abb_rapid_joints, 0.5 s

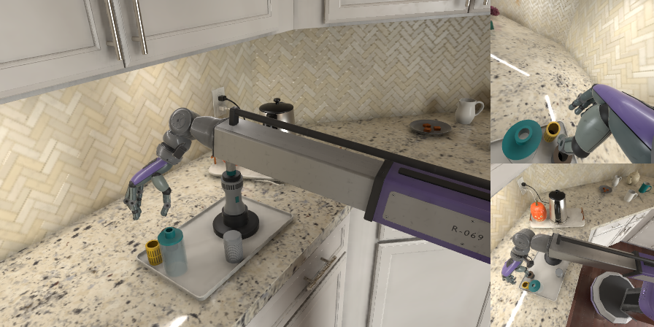R joints -24 98 325 34 -76 -34, 769 461 1049, -24 13 -96, 47 88 0, 50, tips 15 15 122, 21 80 123, 3 80 123, -12 80 119, -27 82 106. Torso joints 624. Camera 11 668 1535, 75 -49 -45, -57 -82 -6
MoveAbsJ [-24.3,98.1,324.9,34.1,-76.4,-33.9], vmax, fine, tool0;
g_MoveTo 49.6;
Set_thumb [15.4,15.3,121.5];
Set_index [21.5,79.7,123.3];
Set_middle [3.5,80.1,123.0];
Set_ring [-12.4,79.6,119.5];
Set_little [-27.4,81.6,106.4];
Set_torso [624.3];

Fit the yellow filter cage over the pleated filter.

MoveAbsJ [-24.8,97.3,327.5,33.9,-75.8,-34.3], vmax, fine, tool0;
g_MoveTo 50.1;
Set_thumb [15.0,15.4,121.3];
Set_index [21.4,80.2,123.3];
Set_ring [-12.3,79.8,119.5];
Set_little [-27.3,81.8,106.8];
